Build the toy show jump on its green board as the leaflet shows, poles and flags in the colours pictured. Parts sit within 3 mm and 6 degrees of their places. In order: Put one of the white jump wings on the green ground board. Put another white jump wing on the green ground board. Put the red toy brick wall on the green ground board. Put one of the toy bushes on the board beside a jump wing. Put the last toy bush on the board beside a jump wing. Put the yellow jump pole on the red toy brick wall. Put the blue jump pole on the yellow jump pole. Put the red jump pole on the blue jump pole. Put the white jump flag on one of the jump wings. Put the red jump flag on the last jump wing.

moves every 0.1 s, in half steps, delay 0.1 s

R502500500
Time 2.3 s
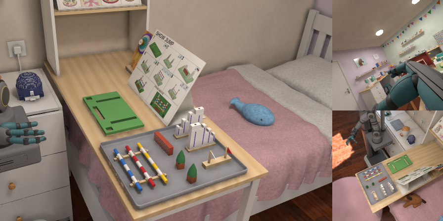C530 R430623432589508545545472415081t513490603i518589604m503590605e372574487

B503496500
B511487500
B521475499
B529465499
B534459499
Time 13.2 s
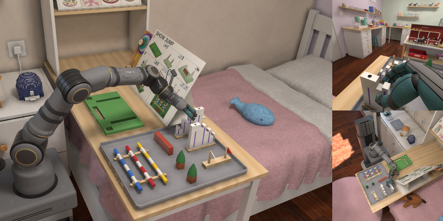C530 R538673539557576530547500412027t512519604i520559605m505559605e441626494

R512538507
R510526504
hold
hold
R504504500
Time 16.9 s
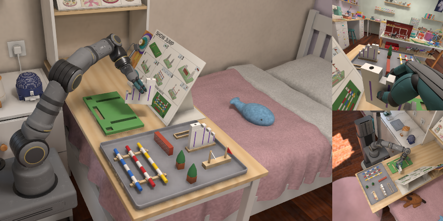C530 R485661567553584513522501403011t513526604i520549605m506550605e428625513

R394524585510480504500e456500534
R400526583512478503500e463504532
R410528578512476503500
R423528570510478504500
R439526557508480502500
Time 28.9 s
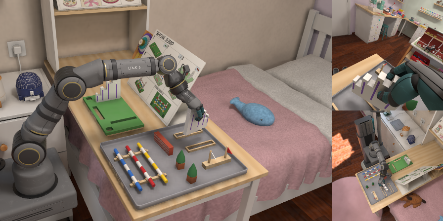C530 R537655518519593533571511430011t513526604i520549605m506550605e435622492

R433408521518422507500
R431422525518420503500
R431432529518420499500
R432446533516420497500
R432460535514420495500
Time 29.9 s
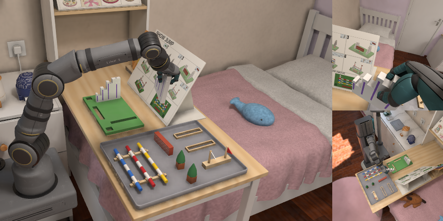C530 R507633531473586544593512533011t512526604i520549605m506550605e425616484

R438520545505420488500t503515495
R440528545505420488500
R442534545503420488500
R444540545501420488500
R444544545499420486500
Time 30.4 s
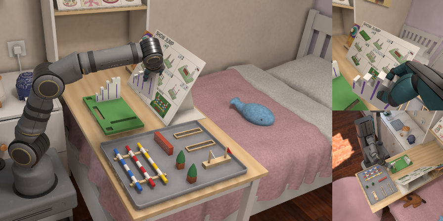C530 R493637540461588527562503578011t513526604i520549605m506549605e427617485

R446550545497420486500
R448556545497420486500
R450562544495422486500
R450568542493422486500e527514515
R452576540491422486500
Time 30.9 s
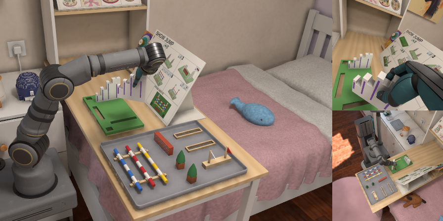C530 R482648548461592503512502599011t513526604i520549605m506549605e432620487

R456582538489424486500
R464582534489430486500
R473578527491440488500
R483566517492454492500
R492550510496470496500
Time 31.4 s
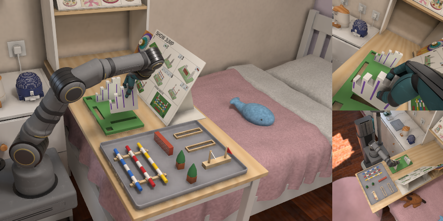C530 R474664554474595480464509593011t514526604i520549605m506549605e439624492

R498534504498484498500t501516495
hold
R502508500
hold
hold
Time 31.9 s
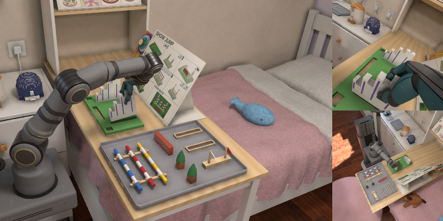C530 R473669555478595477455511588011t513526604i520549605m506549605e440625493

R502500500498500500500
R504504504498500498500
R506506506496500496500
R506510506
R506510502
R504512500
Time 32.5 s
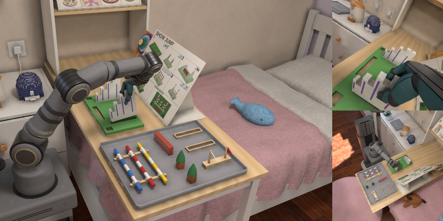C530 R473670555479595475455514588011t513526604i520549605m506549605e440625493

R504512500
R502508502502500502500
R502506502506500502500
R504504498510498506500
R508504490516498507500
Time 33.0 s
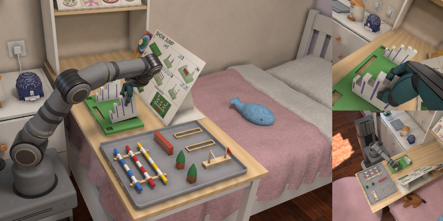C530 R473672556479595476455512588011t513526604i520549605m506549605e440625493

R509504486518498509500
R505504488514498509500
R504504492506498510500
R508508496498500510500
R510510502495500512500
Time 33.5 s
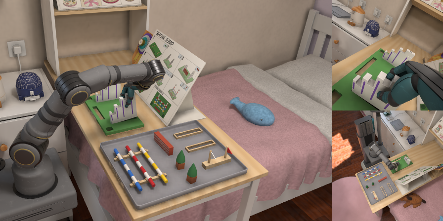C530 R473673554474595484453502588011t513526604i520549605m506549605e442626491

R514510503493500514500
R514512503493500512500
R510512504
R508512502498500504500
R506512502
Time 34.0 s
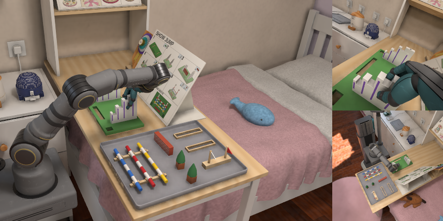C530 R475675554467592480453502588011t513526604i520549605m506549605e446630493

R504512500
R504510500
hold
hold
hold
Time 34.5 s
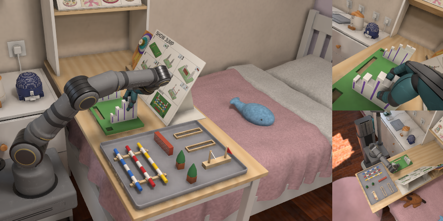C530 R475676555466592480453502588011t513526604i520549605m506549605e447630493

Rt500508498i499496499m500496498
R504500500t499500500i500499500m500499500
Rt500499500i500501500m500501500
R504496500t500499500i500502500m500502500
R506486502t500499500i500503500m500503500
R508472504t500498500i500503500m500503500
R514450505496506496500t500492500i500509500m500510500
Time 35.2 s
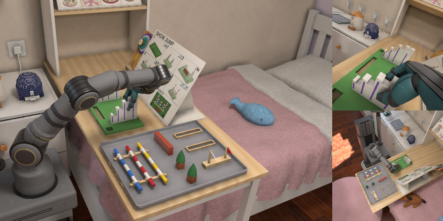C530 R475675555466592480453502588016t513523604i520552605m506552606e447630493

R520430503489514488500t500493500
R528416495483526477500t500496500i500507500
R535412484476536467500t500499500
R543426470474544457500
R548444458474550453500
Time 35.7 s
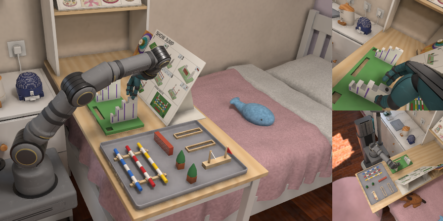C530 R481659553477594474471519594032t513517604i520561605m506562606e442627495

R550470448476552449500
R551490441477554447500
R553508437481554445500
R553520435483554443500
R551530433487556443500
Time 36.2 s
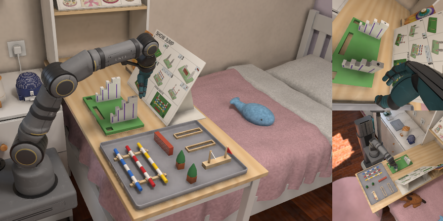C530 R492657542501593464517535592032t513517604i520561605m506562606e427618491

R551538435491556442500
R551546435495558444500
R551552437499558446500
R551558437504558448500
R551562441506556452500
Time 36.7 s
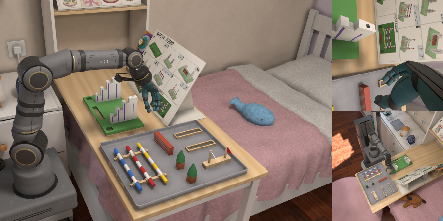C530 R501664530518589457560525576032t513517604i520561605m506562606e415614489

R546558450506548460500
R538552462506540468500
R527540473507530478500
R519530483505520484500
R512518491504512490500
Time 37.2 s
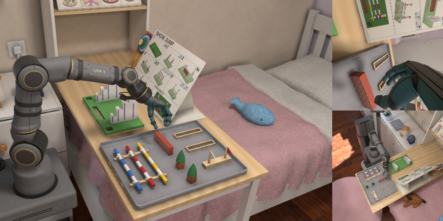C530 R509674521526585454584504554032t513517604i520561605m506562606e412614489

hold
hold
hold
hold
hold
R506518492t500501500i500499500m499498500
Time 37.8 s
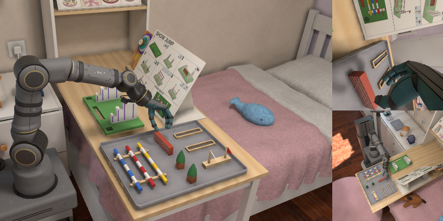C530 R510675520527585454586500551032t513517604i520561605m506562606e412614489

R507536484
R511552477m500499500
R511558477t500501500
R511552481
R509542486
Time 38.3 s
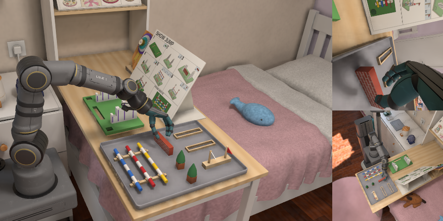C530 R511684517527585454586501551029t513518604i520560605m506560606e415614489

R508526492
hold
hold
hold
hold
Rt500505500i500495500m500494500
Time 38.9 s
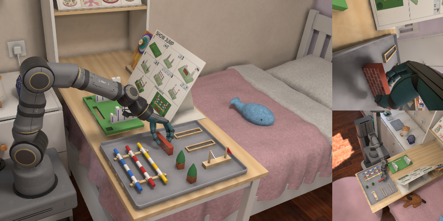C530 R512687516527585454586500551029t513518604i520560605m506560606e416614489

hold
Ri500495500m500494500
Rt500504500i500495500m500494500
Rt500504500i500495500m500494500
Ri500495500m500494499
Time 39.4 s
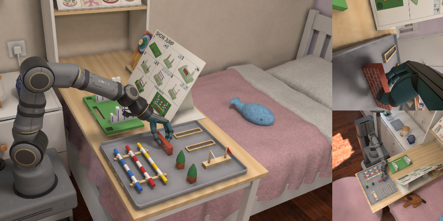C530 R512687516527585454586500551016t513524605i520553605m506552606e416614489

Rt500499500i500495500m500499499
Rt500505499i499499500m499497499
Rt501512497i499497499m499495498
Rt501518494i498495497m499492496
R502494498t502518494i499493497m500491496
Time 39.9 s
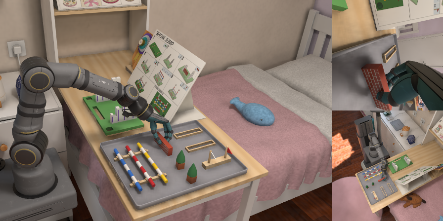C530 R512687516527585454586500551013t513525604i520552605m505551606e416614489

R500482500i499492497m500490496
R490464500498500502500t501516495
R472450505494502502500
R444442511490504502500
R415440520488506503500
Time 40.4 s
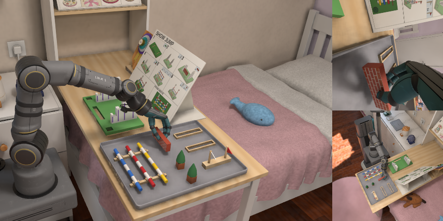C530 R508680516526584452586502551013t513525604i520551605m506550606e410614488

R393444527486506505500
R380450536486506505500
R372458546488506507500
R370466554490506506500e420510494
R373476562494506506500
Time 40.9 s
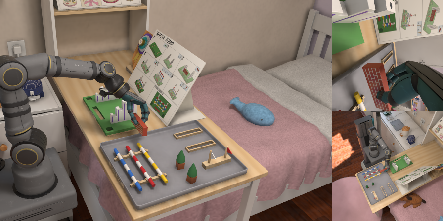C530 R484670524522580444588508547013t513525604i520551605m506550606e393614487

R375482570496506508500
R382490580500504508500
R388498589504504510500
R397508599508502510500
R407518605513500511500
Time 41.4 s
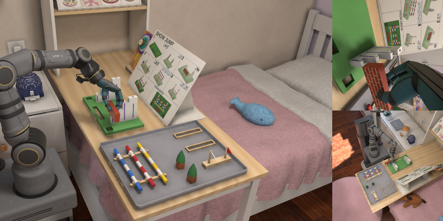C530 R460667540517581444589512545013t513525604i520551605m506550606e389615487

R421526606517500511500
R437534603516500509500
R454540590516500507500
R472544575514498507500
R485542553512498505500
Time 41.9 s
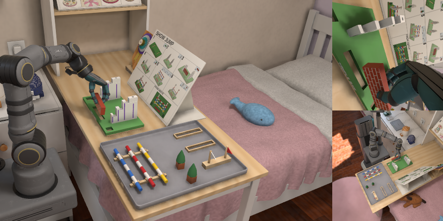C530 R447674559512587453588513546013t513525604i520551605m506550606e403613492

R493538530508498504500
R499528514
R500516504504498502500
R502508500
hold
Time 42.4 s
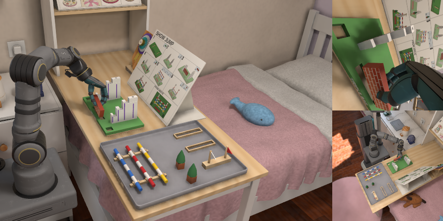C530 R445679564511589456587512548013t513525604i520551605m506550606e408614494

hold
hold
hold
R506504500496496502500
R506508502494492502500
R506510502494492502500
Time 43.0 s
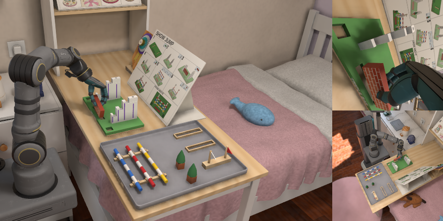C530 R446680564512589455586514549013t513525604i520551605m506550606e408614494

R504512500496494502500
R504512500
R504512498
R506508500502500498500
R506506500504500496500
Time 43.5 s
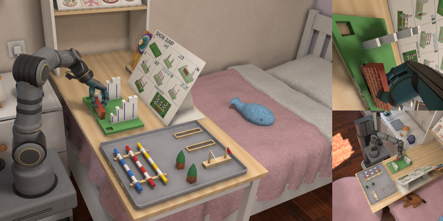C530 R446682564512588454585515551013t513525604i520551605m506550606e410614495

R502506498507502488500t500517495
R498506494511502479500
R498506492507502482500
R500506492501500486500
R502508494494500492500
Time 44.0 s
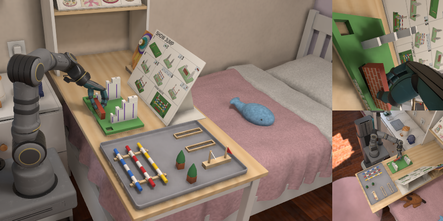C530 R446683563521588458586504551013t513525605i520551605m506550606e406614494

R500508500490500492500
R500510502488500493500
R500510504488500493500
R500512502
R502512500
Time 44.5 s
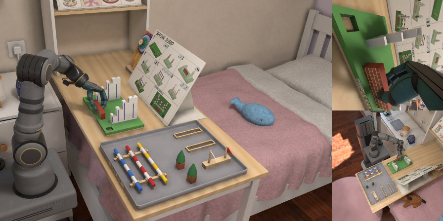C530 R446685564525584452586503550013t513525605i520551605m506550606e413615497

R502512500
R502512498
R502510498
hold
hold
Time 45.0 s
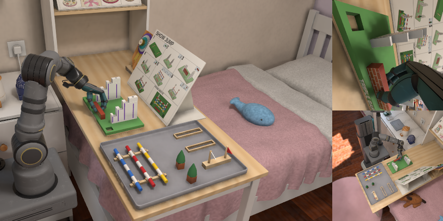C530 R446686564526583451586503550013t513525605i520551605m506550606e414615498

hold
Rt500509497i499496499m499495498
R502502500t501500500i500499500m500499500
R502500500t500499500i500501500m500501500
R502498500t500499500i500502500m500502500
R500488502t500499500i500503500m500503500
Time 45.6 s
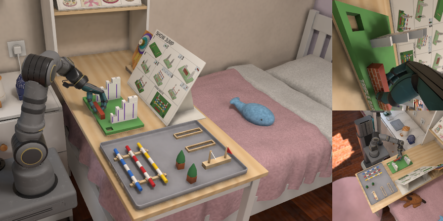C530 R446686564526584451586503550016t513523605i520552605m506551606e415615498

R500474506t500498500i500503500m500503500
R506456504496496502500t500493500i500508500m500510500
R518440499494490504500t500488499i500513500m500514499
R541424486490484508500
R565412469488480509500
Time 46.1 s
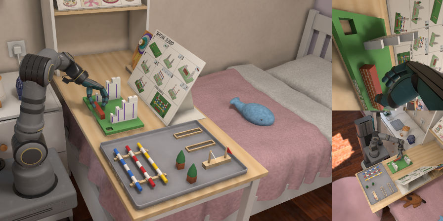C530 R447679565526583450585505553035t513515605i520563605m506563606e410614496

R584410452488478511500
R597416439488476511500t500499500m499501500
R605424427490476510500
R608434419490478508500
R610444411492480506500
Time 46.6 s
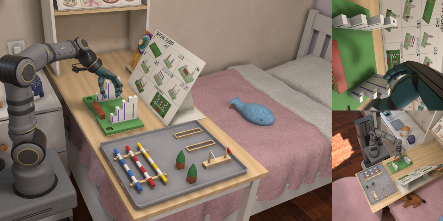C530 R464662554527581448575516564044t513510604i520567605m505567605e398613490

R612456407494482506500
R611466401496484504500
R609476397498486504500
R607484391500490502500
R605492389504492502500
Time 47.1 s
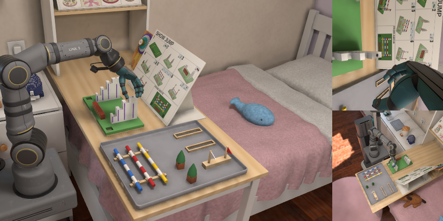C530 R486654536530581449566521572044t513510604i520567605m505568605e399613488

R605502387506496500500
R603510385508500498500
R599518383510502496500
R594524381512506493500
R590534380514508493500
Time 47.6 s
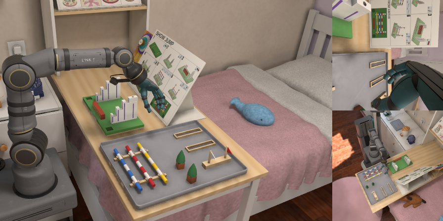C530 R506655513531583454565517574044t513510604i520567605m505568605e406613487

R586540378516510491500
R582548380518512489500
R578552382518514489500
R569554391518514489500
R559554401516514489500
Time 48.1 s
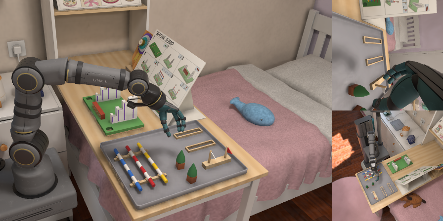C530 R523663490533586461571505570044t513510604i520567605m505568605e416614484

R548548418514512489500
R539544432512510491500
R528534453510508494500
R519528469508506496500
hold
